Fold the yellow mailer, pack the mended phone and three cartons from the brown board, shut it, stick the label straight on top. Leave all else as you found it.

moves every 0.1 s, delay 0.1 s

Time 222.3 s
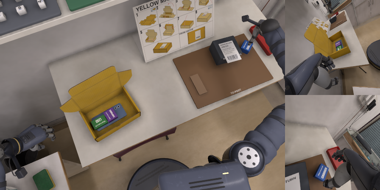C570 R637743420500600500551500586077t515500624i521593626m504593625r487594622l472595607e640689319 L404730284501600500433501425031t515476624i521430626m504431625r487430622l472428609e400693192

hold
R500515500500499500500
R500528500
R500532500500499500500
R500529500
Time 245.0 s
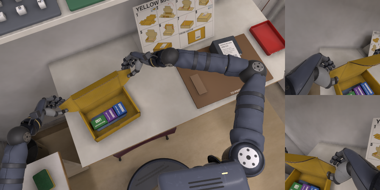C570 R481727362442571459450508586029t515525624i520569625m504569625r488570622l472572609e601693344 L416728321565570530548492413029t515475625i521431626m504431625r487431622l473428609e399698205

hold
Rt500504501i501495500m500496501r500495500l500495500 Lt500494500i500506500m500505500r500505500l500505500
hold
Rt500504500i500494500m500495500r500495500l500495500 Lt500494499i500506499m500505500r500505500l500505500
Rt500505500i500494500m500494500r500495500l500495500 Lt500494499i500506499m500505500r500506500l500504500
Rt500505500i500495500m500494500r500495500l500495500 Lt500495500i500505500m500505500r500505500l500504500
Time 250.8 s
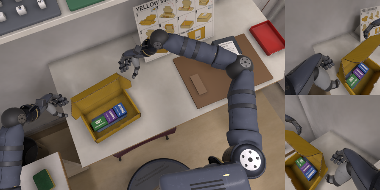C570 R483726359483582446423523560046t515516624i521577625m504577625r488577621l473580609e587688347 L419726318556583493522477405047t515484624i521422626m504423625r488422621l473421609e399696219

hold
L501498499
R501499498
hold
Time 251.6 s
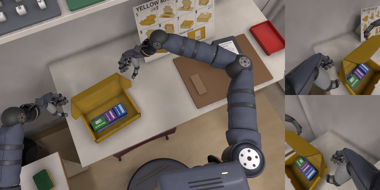C570 R483726359483582446423523560046t515516624i521577625m504577625r488577621l473580609e587688347 L418726318556583493522477405047t515484624i521422626m504423625r488422621l473421609e399696219

R487499484511499493500 L517499499499500512500
R485499483513498490500 L518499501497500515500
R487499486512499489500 L517498504495501515500
R488499489511499490500t501500500 L516499507495501514500
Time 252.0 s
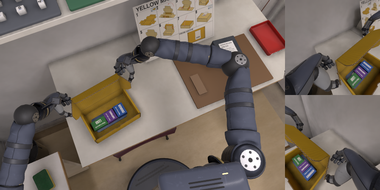C570 R478726354493591459425522562046t514516624i521577625m504577625r488577621l473580609e581683347 L424726318541591490526478406047t515484624i521422626m504423625r488422621l472421609e399693221

R489499491510499491500 L514499507496500513500t501499500
R489499493508500493500 L512499507497501511500
R491500492507500496500 L510500504499501509500
R502503485513500504500e510490499 L512503491510500510500
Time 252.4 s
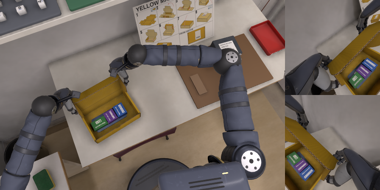C570 R474726350504596472427522564046t514516624i521577625m504577625r488577621l473580609e572677346 L429726321523596484529478407047t514484624i521422626m504423625r488422621l473421609e401690229

R514506476521500513500t502501500 L516506477521500513500
R519508470525500517500e535499500 L520509470526500515500
R519512470526499517500t503502500e525508500 L519512471526500515500t502499501
R515516474524499516500t503502500e513520501 L517516476524500515500
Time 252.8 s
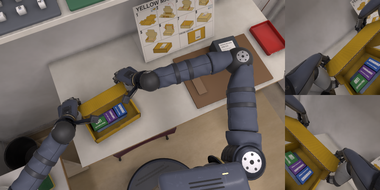C570 R479729342486599503426487566046t514516624i521577625m504577625r488577621l473580609e581675346 L435729313503599514531513406046t514483624i521422626m504423625r488422621l472421609e399692217

R512521478521500514500t503501501e505529503 L514521480522500514500
R511523481519500512500 L512522482520501512500t502499500
R510520483511499509500 L510519484512502506500t503499500
R509516488502498505500 L506516487504502500500i500501500
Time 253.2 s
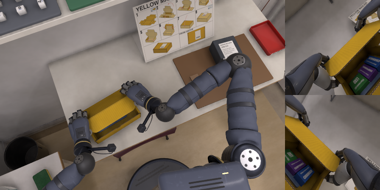C570 R484737334466589532432454556046t515517625i521579625m504577625r488577621l473580609e585686347 L440737305485588544524547415046t514483625i521421626m504423625r488422621l472421609e399701203

R508515492497497502500i500497500 L503515490501502497500i500503500
R508515495497497501500 L501515491500502496500
R506510497t501501500i500496501 L500510494500502498500i500504500
R503503499499500500500 Lt501500499
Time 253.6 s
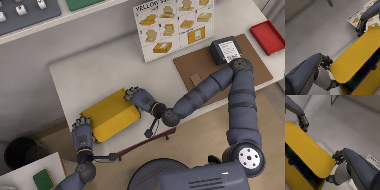C570 R487742331461588528431452554046t516517625i521579625m504577625r488577621l473580609e589693346 L442743301490588547523548415046t516483625i521421626m504423625r488422621l472421609e400703196

Li499504499
R500501500t500500499i500496499 Lt500500499i499504499
Li499504499
Ri499496499 Li500504500
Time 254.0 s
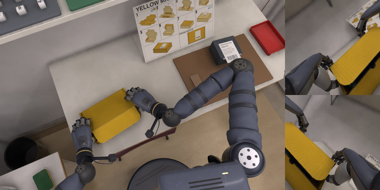C570 R487743330461588528432452555046t516516625i521578626m504577625r488577621l473580609e590694346 L442743301490588547522548415046t516484624i521422625m504423625r488422621l472421609e400703195

hold
Rt501499500i499498500m500502500r500502500l500502500 Lt500499500
R507495504499500500500t501495500i500502500m500505500r500506500l500505500
R516488509498501499500t501494500i500503500m500505500e523485497
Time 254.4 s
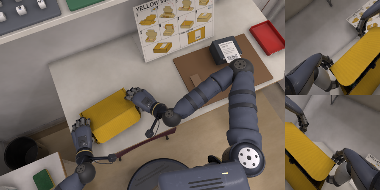C570 R488743330461588528431452555047t515515624i521578625m504578625r488578621l473581609e590694346 L442743301490588547522548415046t515484624i521423625m504423625r488422621l472421609e400703195

R517475506492504497500t500496500i500504500e518472497 Le500501500
R512462497484508493500t499499500i500503500r500501500e505461497 Lt501499501
R499460486481511490500e483457501
R479471474484511488500e449460504
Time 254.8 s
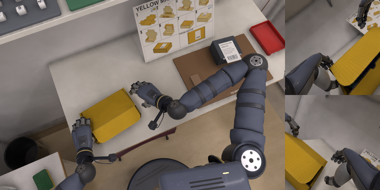C570 R494731331469594516434467567056t515511624i521582625m504582625r488583621l473585609e597683345 L442743301490588547522548415046t515484624i521423625m504423625r488422621l472421609e400703195

R463482467489510487500e422467501
R455490464493509486500e413475494 Lt501499500
R455496465495507487500e418483486
R461503470496506489500e431493482
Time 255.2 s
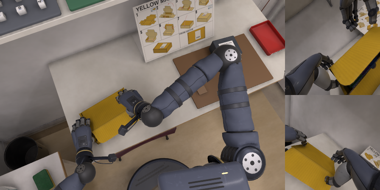C570 R479724316490599504441491580056t515511624i521582625m504582625r488583621l473585609e568668344 L442743301490588547522548415046t515484625i521423625m504423625r488422621l472421609e400703195

R471511478497505493500e450501484 L497498498t501499500
R486520489499502497500 L489494493
R497520497 L479490491497499497500
R501511499500500500500 L470491494491499491500
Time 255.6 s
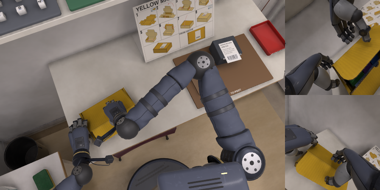C570 R469730308499600501445499583056t515511624i521582625m504582625r488583621l473585609e546668338 L438742299490588546523547415045t516483625i521424625m504423625r488422621l472421609e401701192

L464491498487499487500t499500500i500499500
L464493505485503489500i500498500
L470496514485510493500i500497500
L475499521485515495500e493493527
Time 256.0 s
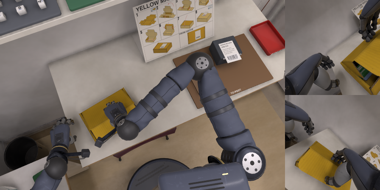C570 R469731308499600501445499584056t515511624i521582625m504583625r488583621l473585609e545670338 L424739298506596528526526407045t515483625i521424625m504423625r488422621l472421609e401694185

L481501526487520497500
L488503532490527499500
L495505535493532500500
Ri501500500 L502506536498534501500
